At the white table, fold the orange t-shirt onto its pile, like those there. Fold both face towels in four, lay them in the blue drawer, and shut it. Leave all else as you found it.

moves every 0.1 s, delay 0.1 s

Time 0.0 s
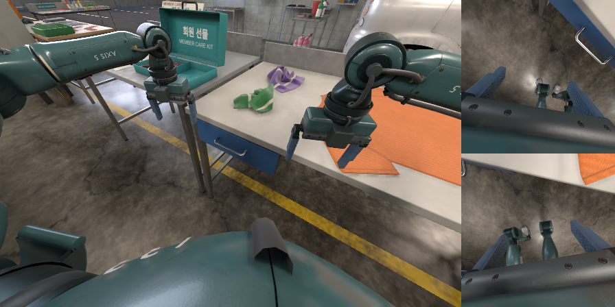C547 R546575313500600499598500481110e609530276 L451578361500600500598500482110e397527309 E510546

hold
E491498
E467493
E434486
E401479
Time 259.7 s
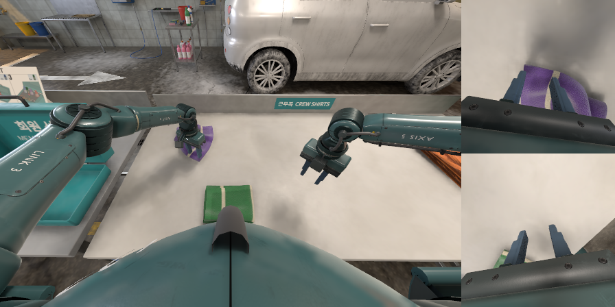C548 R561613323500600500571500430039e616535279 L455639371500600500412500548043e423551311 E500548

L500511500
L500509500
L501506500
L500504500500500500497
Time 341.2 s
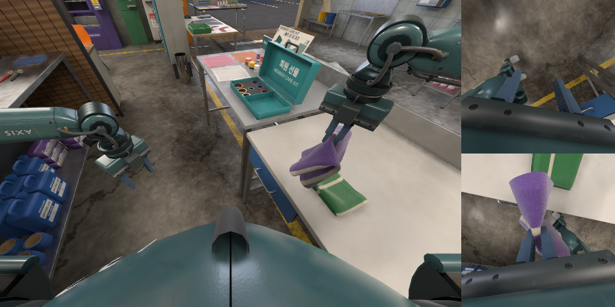C548 R559574324500600500571500430012e616522276 L427606318500600500550500587058e371527273 E500548

hold
hold
hold
hold
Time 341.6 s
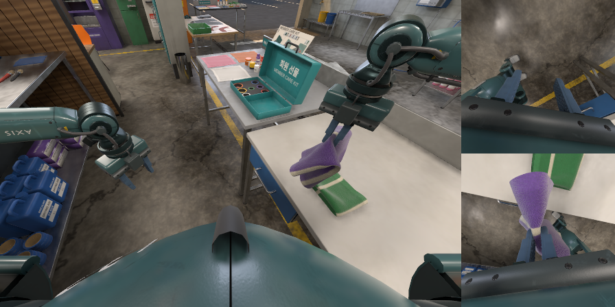C548 R559574324500600500571500430012e616522276 L427606318500600500550500587058e371527273 E500548

hold
hold
hold
hold
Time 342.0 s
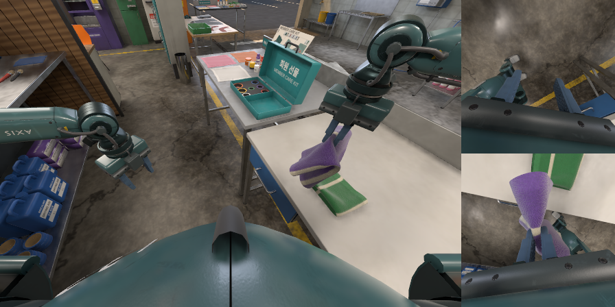C548 R559574324500600500571500430012e616522276 L427606318500600500550500587058e371527273 E500548

hold
R500502500 L500502500
R500509500e500509500 L500509500e500509500
R500517500e500518500 L500517500e500518500
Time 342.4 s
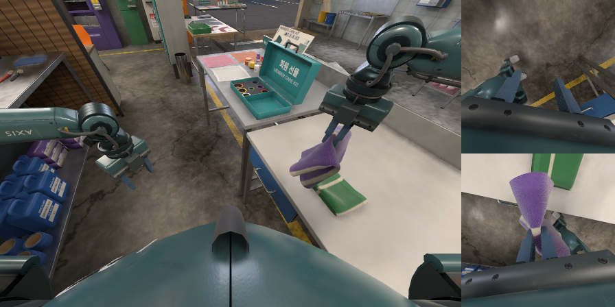C548 R559574324500600500571500430012e616522276 L427607318500600500550500587058e371527274 E500548

R500523500e500523500 L500523500e500522500
R500526500e500523500 L500526500e500523501
R500525500e500522500 L500525500e500523501
R500522500e500522500 L500522500e500522500
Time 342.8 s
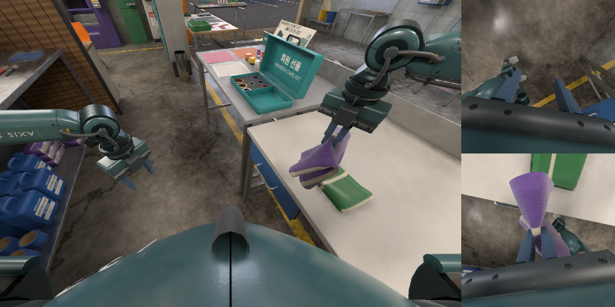C548 R559575324500600500571500430012e616522276 L427608318500600500550500587058e371527274 E500548

R500521500e500522500 L500521500e500521500
R500518500e500520500 L500518500e500520499
R500511500e500515500 L500511500e499516498
hold
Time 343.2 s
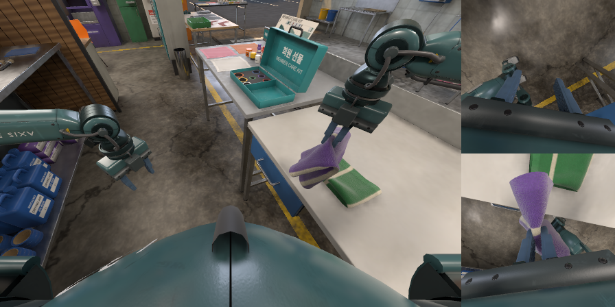C548 R559575324500600500571500430012e616522276 L427607318500600500550500587058e371527274 E500548

hold
hold
hold
hold
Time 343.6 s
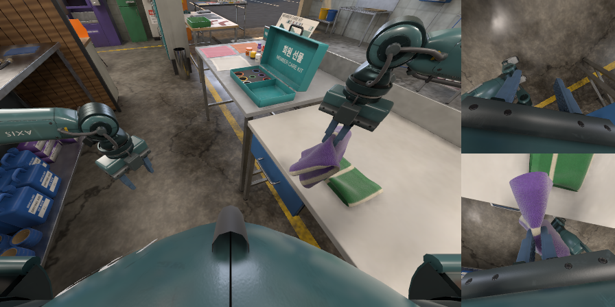C548 R559574324500600500571500430012e616523276 L427607318500600500550500587058e371528273 E500548

hold
hold
hold
hold
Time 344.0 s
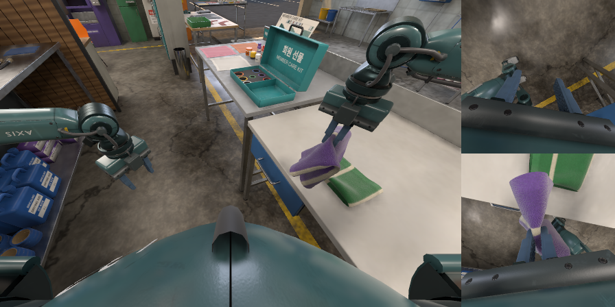C548 R559574324500600500571500430012e616523276 L427607318500600500550500587058e371528273 E500548

hold
hold
L507504502502501498500
L515508504505502496500
L522512505507502494500
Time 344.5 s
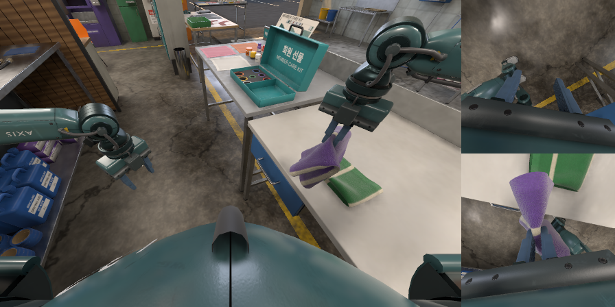C548 R559574324500600500571500430012e616523276 L428607319501600501550499587058e371528274 E500548

L526514505508503493500
L531516507510504492500
L534517508512504491497
L535517508512504490500e507509512
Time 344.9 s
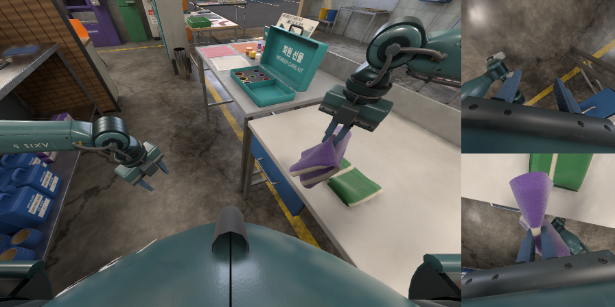C548 R559574324500600500571500430012e616523276 L439613321511599513553483583058e373531277 E500548

L534517508512504490500
L535517508512504490500
L535516508511504490500
L534515508512504490500
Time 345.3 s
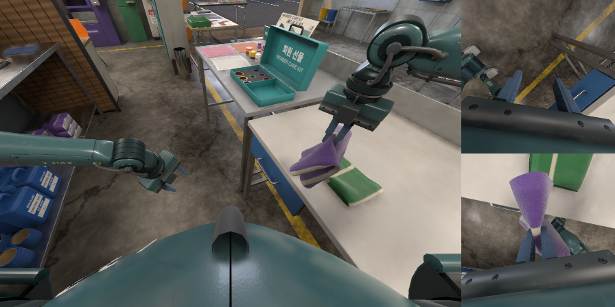C548 R559574324500600500571500430012e616523276 L454620324526592528554461575055e376536283 E500548

L532515507512504490500
L532515507512504490500
L532514507512504490497
L528513506510504491500
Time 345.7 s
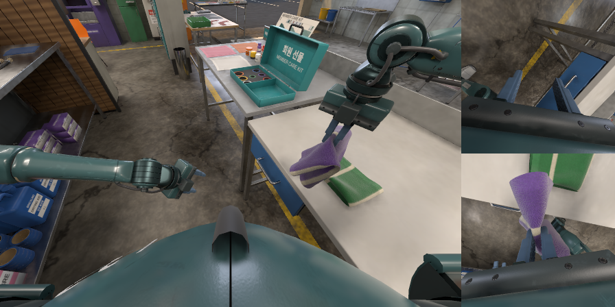C548 R559574324500600500571500430012e616523276 L468627327542581541551442564055e380549287 E500548

L524511505509503492500e505539491
L523510505509503493500e503551479
L520509505508503494500e505558469
L518508506507502494500e509558463
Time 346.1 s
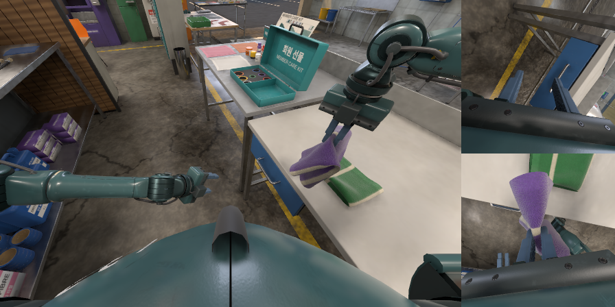C548 R559574324500600500571500430012e616523276 L480631330554569549546428552052e383566283 E500548

L518508506507502494500e514554463
L522510507509503493500e523552464
L528511509511503492500e531549466
L531511511512503491500e536540473
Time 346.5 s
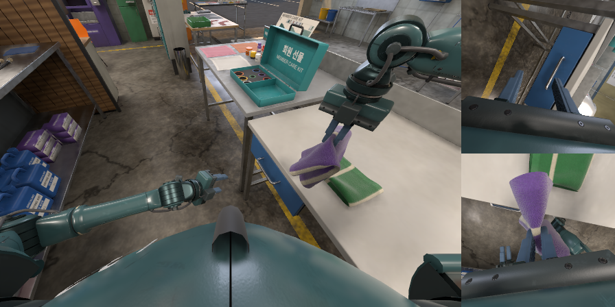C548 R559574324500600500571500430012e616523276 L489635332562557554540418541052e390590268 E500548

L534511511512504490500e537531483
L535510512511504490500e536524493
L536509512511504490500e536518500
L533506512511504491500e533511506
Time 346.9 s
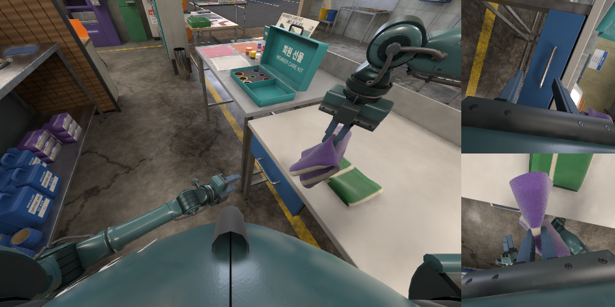C548 R559574324500600500571500430012e616523276 L504640337572538558529407524052e405604261 E500548

L530506511510504492497
L524505510508503494500
L518503507506502496500
L511501504503501497500
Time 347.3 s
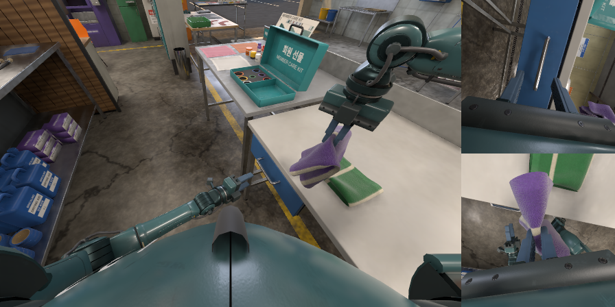C548 R559574324500600500571500430012e616523276 L516643342578520559518402509049e418607265 E500548

hold
L500500500500500500500
hold
L500500500
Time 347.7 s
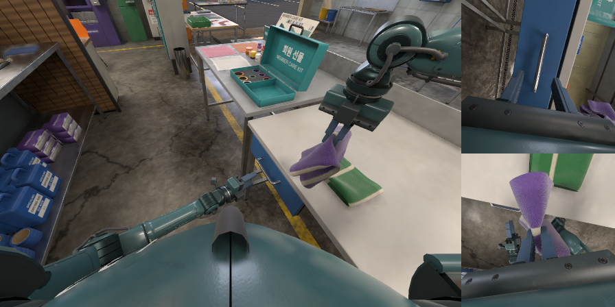C548 R559574324500600500571500430012e616523276 L519643343579517559516401506049e421607267 E500548

L503501502
L507501505500500500497e506498508
L510501507e509497512
L513502509500500500497e512496513
